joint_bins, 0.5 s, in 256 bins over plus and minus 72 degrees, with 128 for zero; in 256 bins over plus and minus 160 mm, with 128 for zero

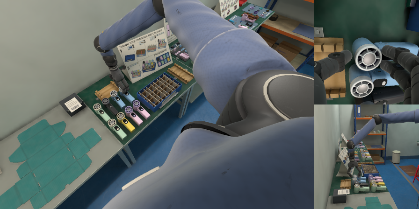R joints 87 30 -125 74 -60 11 -49, 823 -310 870, -13 -2 -99, -99 -9 13, 53, tips 0 -39 177, 15 37 178, -15 37 178. Torso joints 916. Base. Camera 114 -52 1719, 42 -36 -83, -64 -77 0

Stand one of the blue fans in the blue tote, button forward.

128 128 128 128 128 128 128 47 128 138 124 128 123 126 128 122 126 128 128 128 128
